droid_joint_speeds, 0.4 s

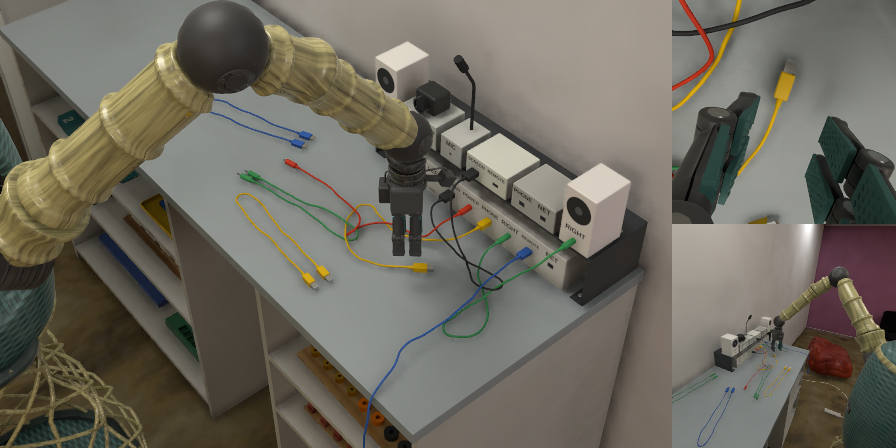R joints 147 30 -4 106 -36 -41 53, 691 -465 943, 1 -1 -100, -72 -70 0, 46. Torso joints 613. Base. Camera -213 -1402 2202, 45 57 -68, 76 -65 -4

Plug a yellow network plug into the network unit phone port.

[-0.15, 0.00, 0.00, 0.00, -0.01, 0.16, 0.04, 0.59, 0.000, 0.000, 0.000, 0.000]
